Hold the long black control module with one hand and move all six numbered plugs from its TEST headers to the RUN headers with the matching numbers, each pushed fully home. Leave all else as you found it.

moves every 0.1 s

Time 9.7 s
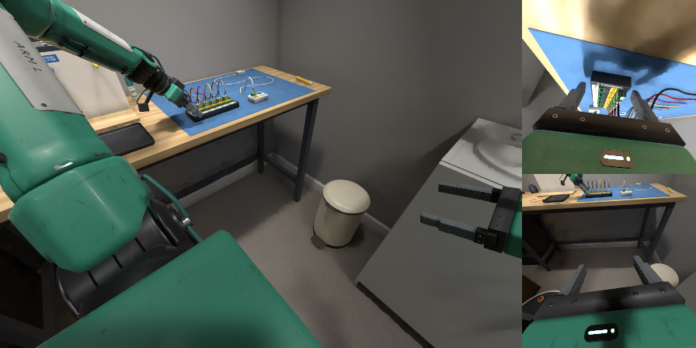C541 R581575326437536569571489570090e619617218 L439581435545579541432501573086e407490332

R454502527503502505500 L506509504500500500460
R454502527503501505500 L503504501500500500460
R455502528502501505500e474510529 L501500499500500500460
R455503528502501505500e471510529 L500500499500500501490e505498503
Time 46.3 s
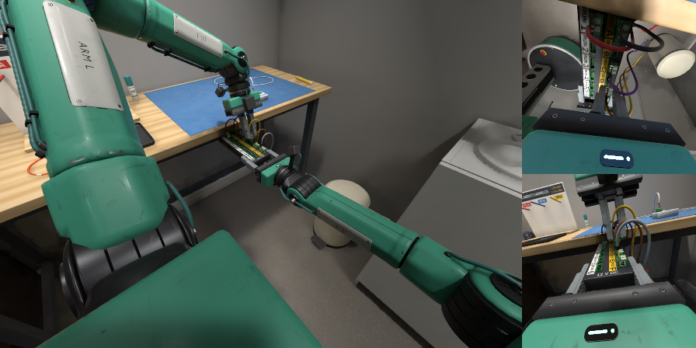C541 R492596392433499575575500567070e584582277 L492585401524593473575500567014e426493351

L500492499
hold
hold
hold
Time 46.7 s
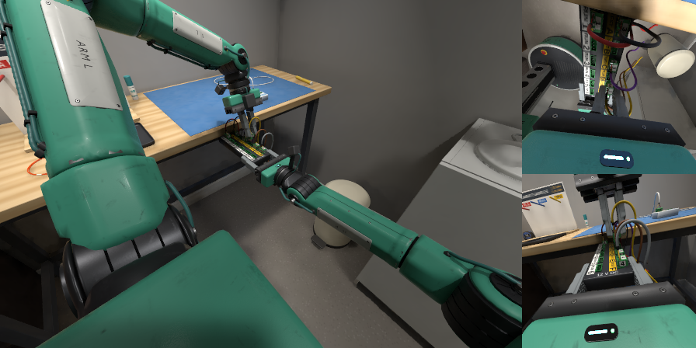C541 R492596392433499575575500567070e584581277 L492585401524593473575500567014e426493350

L500498498
hold
hold
hold
hold
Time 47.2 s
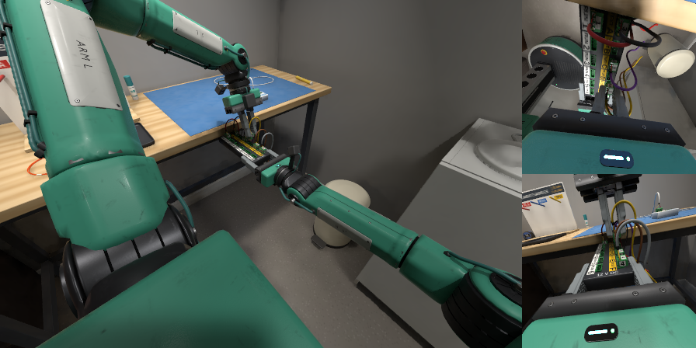C541 R492596392433499575575500567070e584581277 L492585401524593473574500567014e426493350

hold
R501499497 L503490502
R503500495 L507482506
R505499492 L510476508e513495502
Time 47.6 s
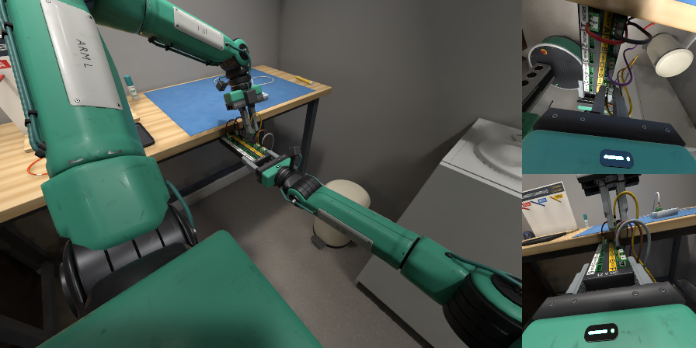C541 R492597391433499575575500567070e585582276 L494581402524593473574500567014e427492350

R506495490 L510473510
R504487492 L502471514
R502480496 L492470518
R499473498 L484470517
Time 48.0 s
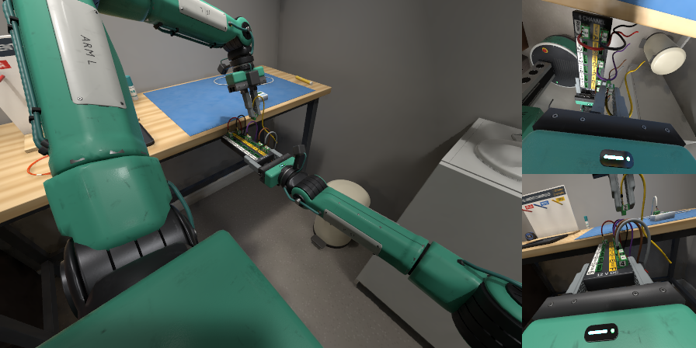C541 R494592389433499575575500567070e588583274 L494570409524593473574500567014e430491350

R499471498 L481470512e499499498
R499473498 L479476502e495496494
R498477499502500501500 L477484493
R496486502 L474495487
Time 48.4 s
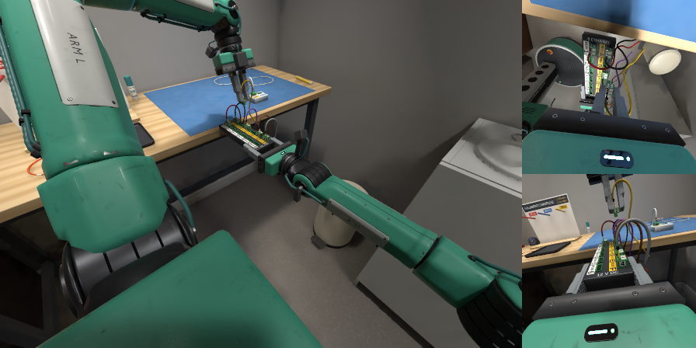C541 R494582389433499575575500567070e588581275 L485560411524593473574500567014e426489347

R493495505 L472506486
R493499505 L477516489
R495500504 L485522494e492507501
R498501501 L493524496e498507506
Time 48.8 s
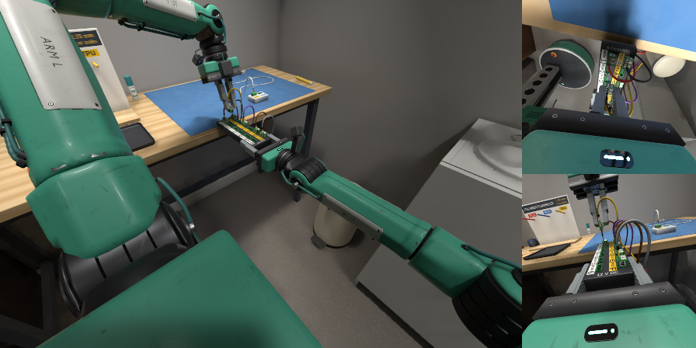C541 R492582392433498575575500567070e586577277 L477565407524593473574500567014e418491343

R499501499 L498524497e500508508
L499519498
R500499498 L499512499
L500504498
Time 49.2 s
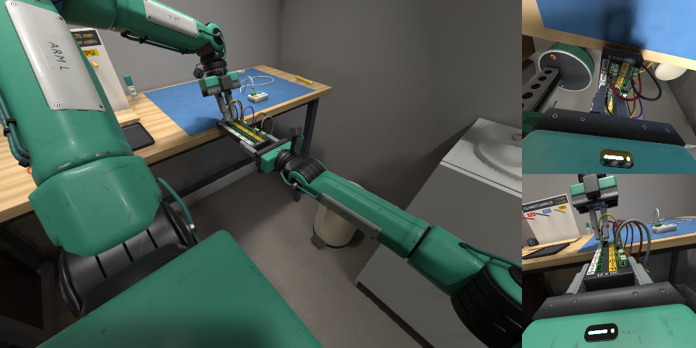C541 R491583392433498575575500567070e586577277 L475575407524593473575500567014e417493345

hold
hold
R499498498 L500498499
hold
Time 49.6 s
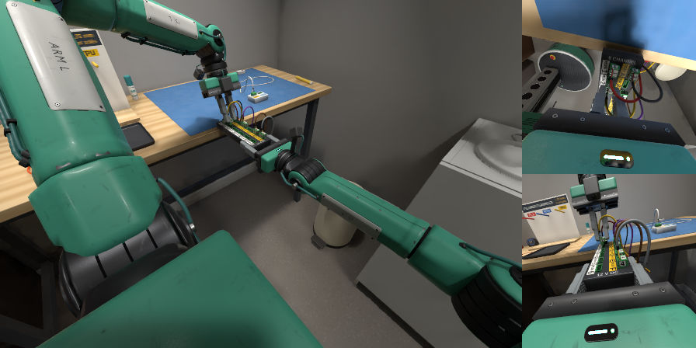C541 R492583392433498575575500567070e586577277 L475575406524593473575500567014e417493345

hold
hold
hold
hold
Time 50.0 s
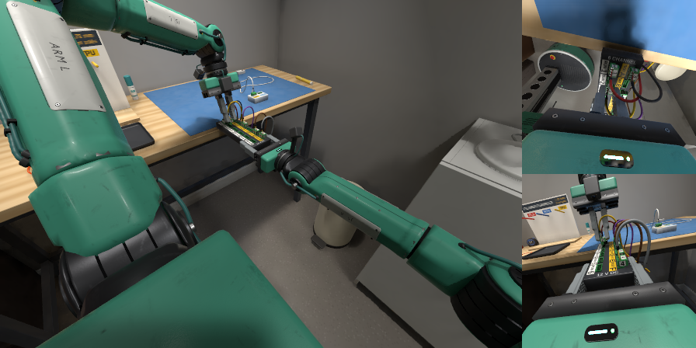C541 R491583392433498575575500567070e585577277 L476575407524593473575500567014e417493345

hold
hold
hold
hold
L500501499
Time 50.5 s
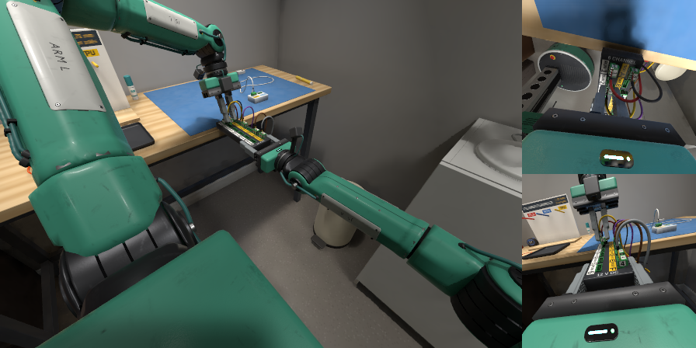C541 R491583392433498575575500567070e585577277 L476575407524593473575500567014e417493345

L500503500
L500504499500499500500
L499504499
R500497497 L499506498
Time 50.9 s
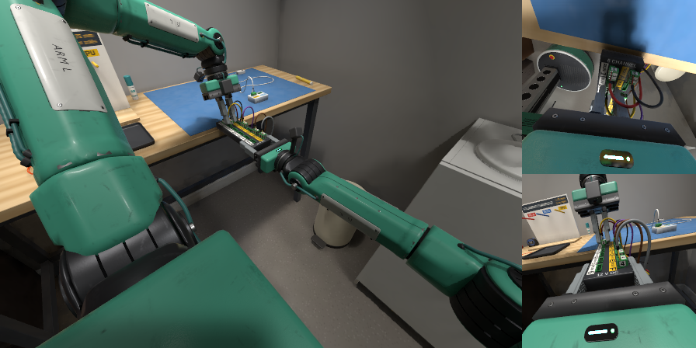C541 R491583392433498575575500567070e585577277 L475577407524593473574500567014e417494346

R500496498500500500500 L499508498501500499500
L499510498
R500496498 L499512498
L499513498
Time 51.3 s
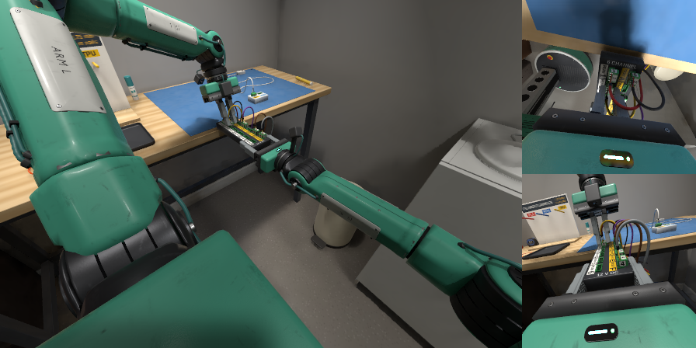C541 R491583392434499575575500566070e585577278 L476578407525593474574499567014e416495347

R500496498 L498513498
L498511498
hold
hold
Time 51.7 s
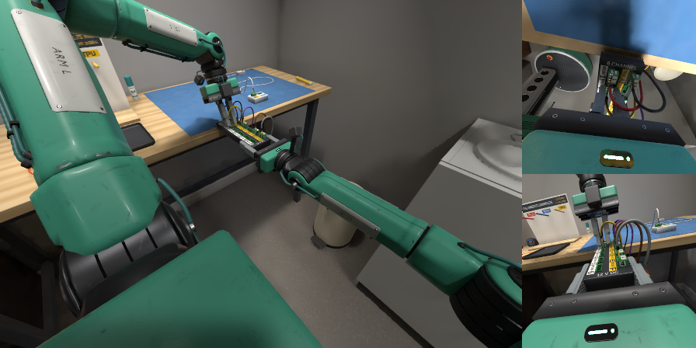C541 R491583393434499575575500566070e585577278 L475579407526593474574498567014e416496347

hold
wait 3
L499508498
R500497498 L499505498
L499501499
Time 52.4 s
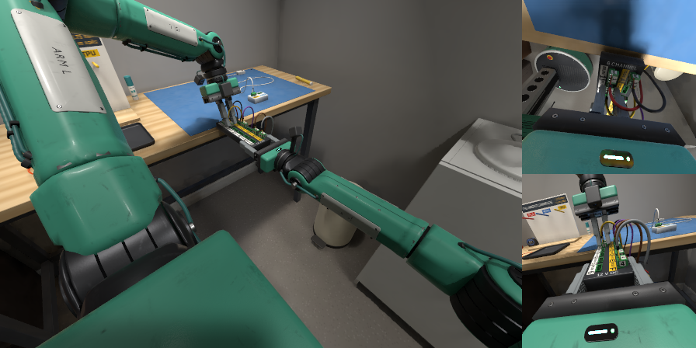C541 R491582392434499575575500566070e585577278 L476579407526593474574499567014e416496347

R500498498 L499499499501499500500
L499498499
L499498498501500500510
L500498499501500501507e505498502
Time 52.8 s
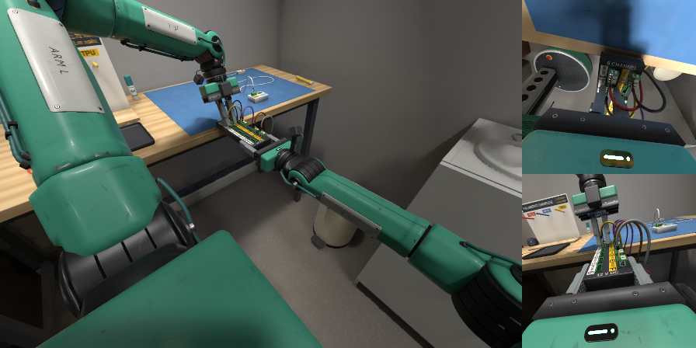C541 R491582392433499574575500567070e586576277 L475578407526593474574498567017e415496346

Le505498503
L500499498500500500500
L499497498
L497489501
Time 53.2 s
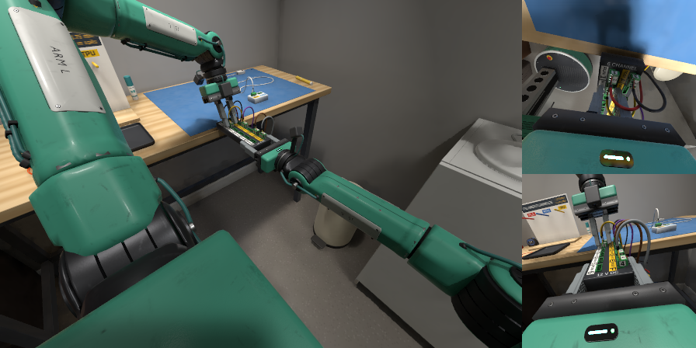C541 R492583392433499575575500567070e586577277 L475579407526593474574498567021e416495346

L495478504
L493466508500500501500e506494498
L491458509499500501500e509492498
L492460509e508494500
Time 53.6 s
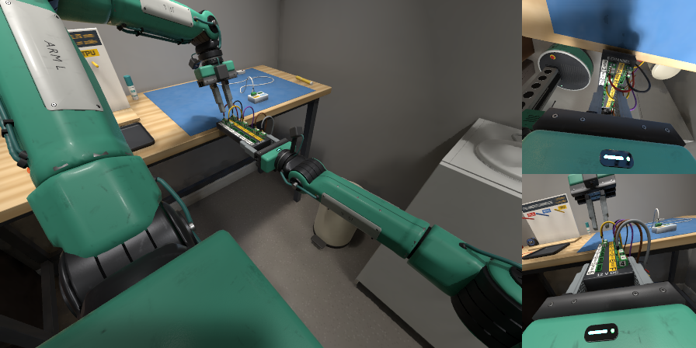C541 R492582392433499575575500567070e586577277 L472566410525593474574499567021e417492344

L493467506e507496501
L500478501
L509486494
L520493485
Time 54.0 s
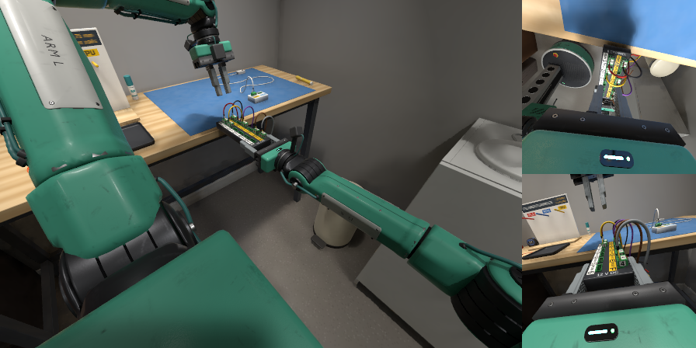C541 R492582392433499575575500567070e586577277 L472556411525593473574500567021e419490342

L529497479e503498500
L536498474e501500502
L539499472500500500500e504499502
L537499473e503502505
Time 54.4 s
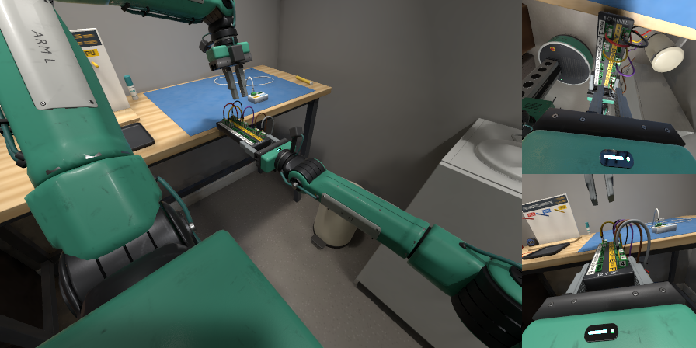C541 R491583392433499575575500567070e586577277 L487555402524593474574500567021e420488341

L532499476e503504507
L524500482
L515503488
L508506493
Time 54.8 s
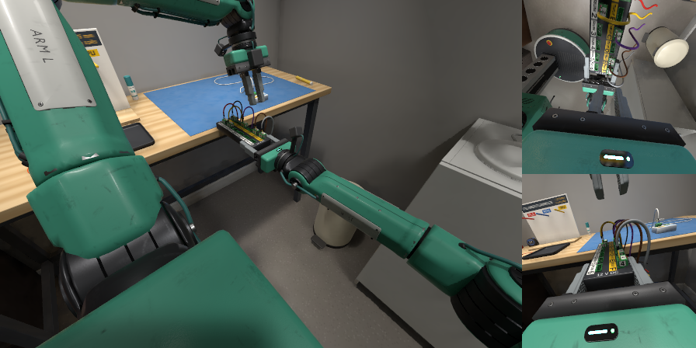C541 R491583392433499575575500567070e585577277 L498556395524593473574500567021e421488342

L503507497
L500504498
hold
hold
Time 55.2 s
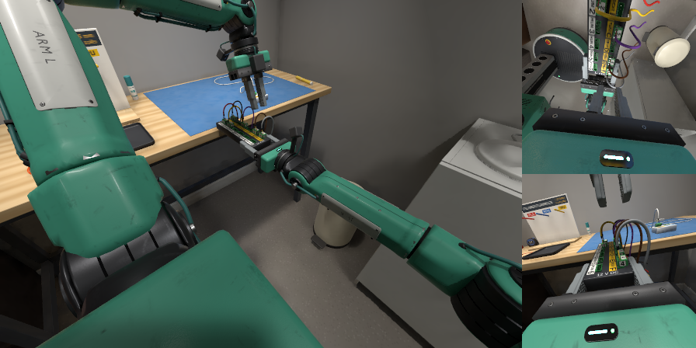C541 R491583392433499575575500567070e585577277 L498558394524593473574500567021e421489343

L500499499
hold
hold
hold
L499506498500501500500
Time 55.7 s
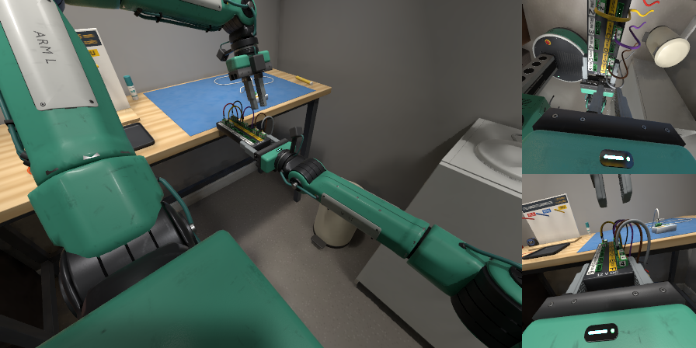C541 R491583392433499575575500567070e585577277 L498558394524593473574500567021e421489343

L498514497
L499520497
L501522496
L504523494e504506508
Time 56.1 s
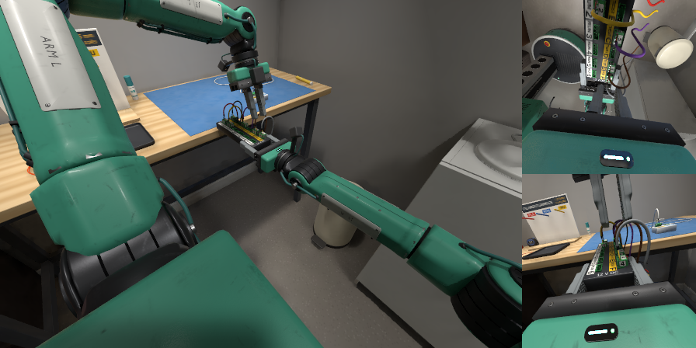C541 R491583392433499575575500567070e585577277 L498567393524593473575500567021e420492345

L506522491500500500500e505504507
L507520490e505504507
L506517491e504504507
L504512494e503504506
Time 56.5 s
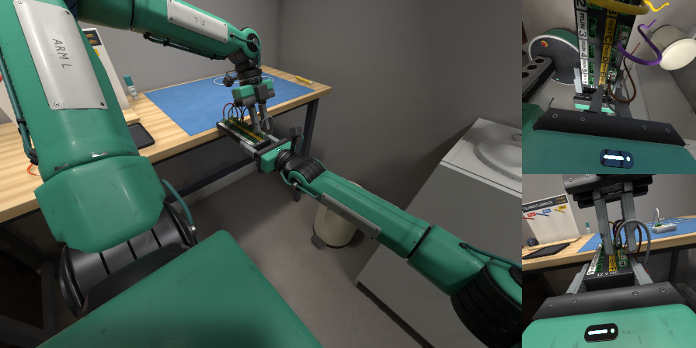C541 R491583392433499575575500567070e585577277 L501576390524593473575500566021e422493348

L502507496e503503505
L501503497
hold
hold
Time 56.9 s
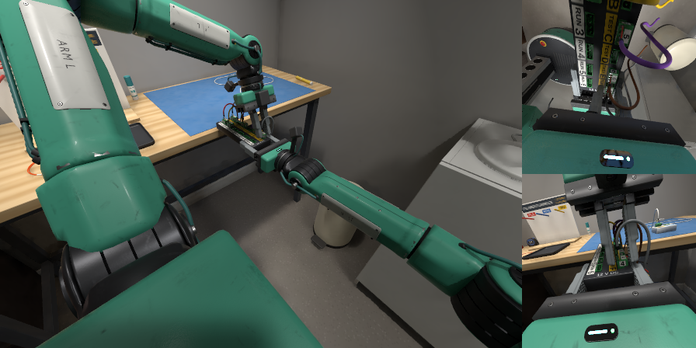C541 R491583392433499575575500567070e585577277 L502578390524593473575500567021e422493348

L500498498500500500479
hold
hold
hold
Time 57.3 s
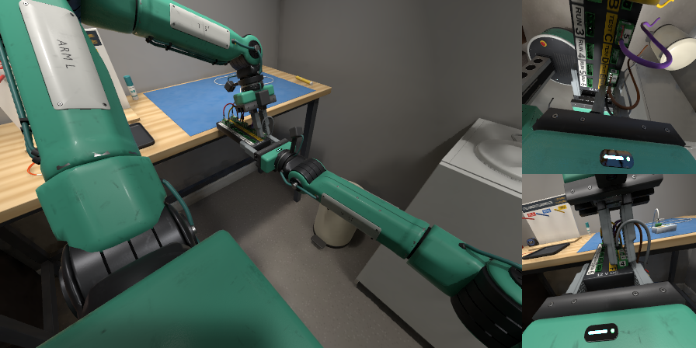C541 R491583392433499575575500567070e585577277 L502578390524593472575500567014e422493348

hold
hold
hold
hold
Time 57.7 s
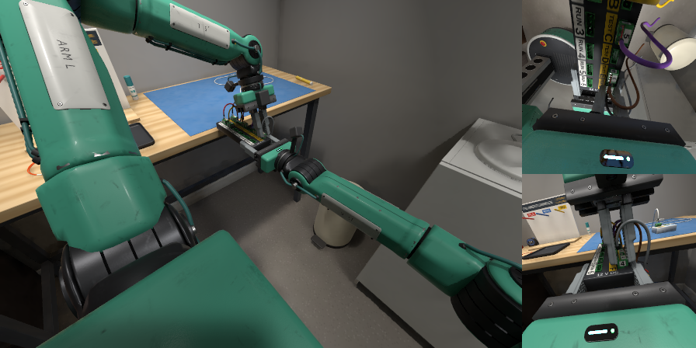C541 R491583392433499575575500567070e585577277 L502578390524593472575500567014e422493348

hold
hold
hold
hold
